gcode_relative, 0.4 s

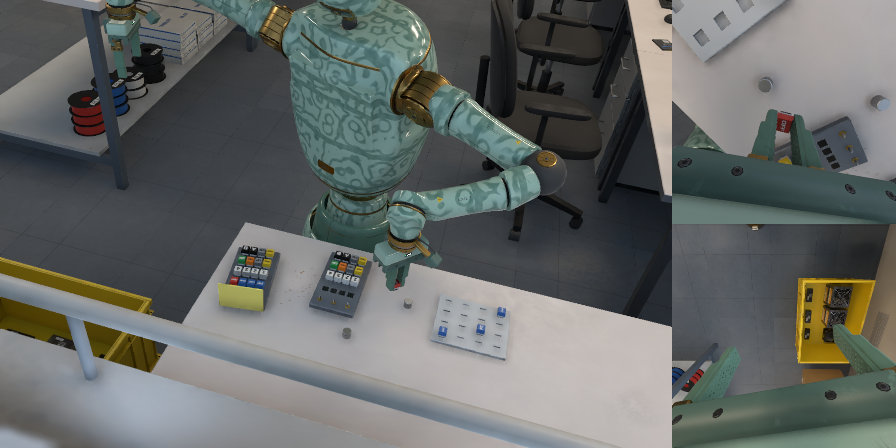R 443 -438 1054, 0 0 -100, 76 65 0, 110. L 348 398 814, -1 0 -100, 96 -29 -1, 17. Base. Camera 1208 927 1817, -59 -49 -65, -68 73 7

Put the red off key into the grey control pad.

T2 G91 G1 X45.7 Y-65.9 Z-2.2 A0.7 B0.2 C22.7 S0.0
